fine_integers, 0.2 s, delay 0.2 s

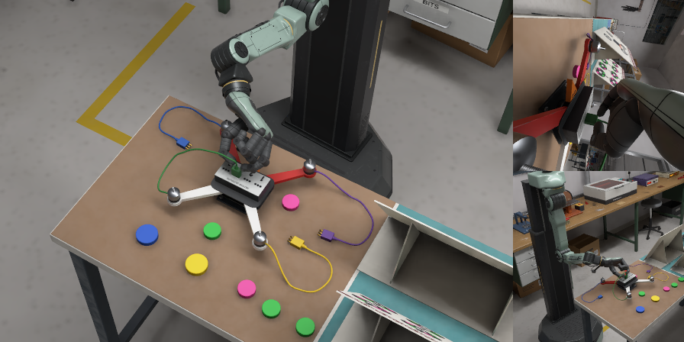R 589 146 100, 88 11 -47, -6 99 11, 5, tips 20 39 129, 24 71 131, 8 54 76, -14 52 68. Camera 1480 810 1650, -48 -33 -81, -57 82 0
58938,14640,10025,86,20643,1531,471,1960,3866,12871,2394,7126,13139,817,5369,7621,-1396,5179,6780

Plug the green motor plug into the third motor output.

59119,14665,8702,52,20728,1470,0,2369,5397,12185,2712,5648,12284,817,5421,7567,-1417,5101,6762
